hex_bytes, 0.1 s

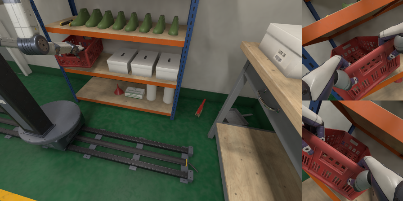R -615 536 1152, -11 92 36, -3 -37 93, 5, tips 16 32 124, 20 52 125, 4 51 124, -12 49 122, -28 64 109. L -767 528 1159, 35 89 29, -23 39 -89, 4, tips 16 -33 125, 22 -54 126, 4 -51 124, -13 -48 122, -26 -54 109. Base. Camera 1174, 2 67 74, 100 -3 0

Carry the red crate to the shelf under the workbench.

7DD7497A881C81D7E6FFF8008008008008008008008008008008008008008008008728C57C87E680A7E8FFF800800800800800800800800800800800800800800800800800800
